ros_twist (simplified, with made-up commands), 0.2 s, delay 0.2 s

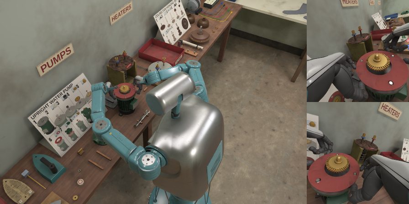R 526 -251 165, 27 31 -91, 77 -64 0, 29, tips 16 16 107, 16 77 108, 6 43 75. L 612 -150 165, -26 -31 -91, -77 64 0, 29, tips 16 -16 107, 16 -78 108, 6 -44 74. Base. Camera -205 685 1347, 36 -57 -74, -85 -53 0

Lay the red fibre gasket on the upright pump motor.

right_twist: {linear: {x: 0.000, y: 0.000, z: -0.008}, angular: {x: 0.00, y: 0.00, z: 0.00}}
right_gripper: {position: 0.028}
right_thumb: {thumb_x: 0.000, thumb_y: 0.000, thumb_z: 0.000}
right_index: {index_x: 0.000, index_y: 0.000, index_z: 0.000}
right_middle: {middle_x: 0.000, middle_y: 0.000, middle_z: 0.000}
left_twist: {linear: {x: 0.001, y: 0.000, z: -0.010}, angular: {x: 0.00, y: 0.00, z: 0.00}}
left_gripper: {position: 0.029}
left_thumb: {thumb_x: 0.000, thumb_y: 0.000, thumb_z: 0.000}
left_index: {index_x: 0.000, index_y: 0.005, index_z: -0.001}
left_middle: {middle_x: 0.000, middle_y: 0.000, middle_z: 0.000}
cmd_vel: {linear: {x: 0.000, y: 0.000}, angular: {z: 0.00}}
